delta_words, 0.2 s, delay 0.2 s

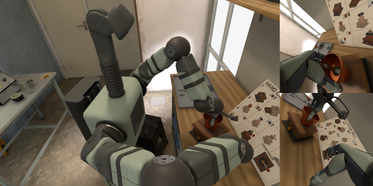R 299 606 325, 1 100 0, 77 -1 64, 81, tips 13 -10 103, 18 89 104, 3 90 105, -11 90 102. L 298 622 555, 3 100 5, -39 6 -92, 81, tips 12 12 102, 17 -92 103, 4 -89 105, -10 -84 103. Base. Camera 780, -7 61 79, 99 12 0

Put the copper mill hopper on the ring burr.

R right 0 L right 1 down 1 cw 3 close 6t499490502i500507502m500502500r500502500 B500500500
